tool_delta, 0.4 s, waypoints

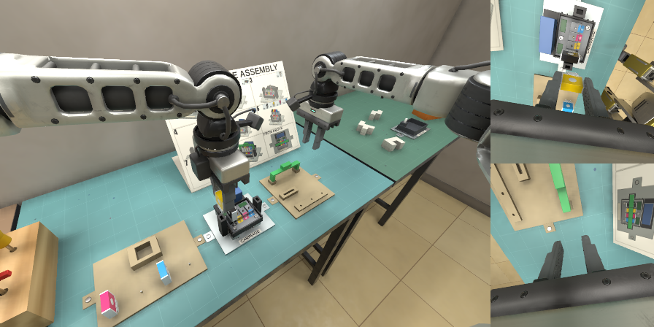R 196 348 508, 0 100 -1, -55 1 84, 30. L -43 309 263, 0 100 -1, 54 -1 -84, 33. Base. Camera 449, 0 65 76, 100 0 0

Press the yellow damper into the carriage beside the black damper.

L537492513501501499467 B500500500
